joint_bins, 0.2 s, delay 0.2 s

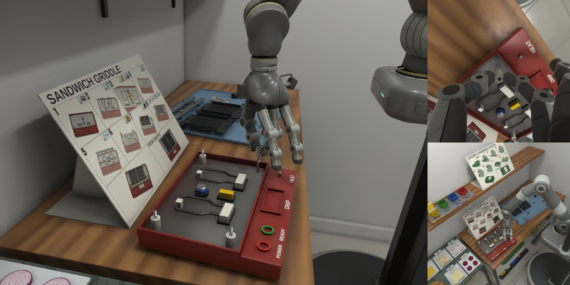R joints -26 27 5 118 -8 42 -116, 451 258 967, -5 6 -100, -69 72 8, 12, tips 0 -18 176, 30 95 176, 0 17 178, -30 95 176. Torso joints 829. Base. Camera 403 980 1301, 20 -89 -42, -97 -23 3

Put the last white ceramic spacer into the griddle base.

125 133 125 129 133 122 127 0 128 128 128 128 128 128 128 128 128 128 128 128 128 128 128 128
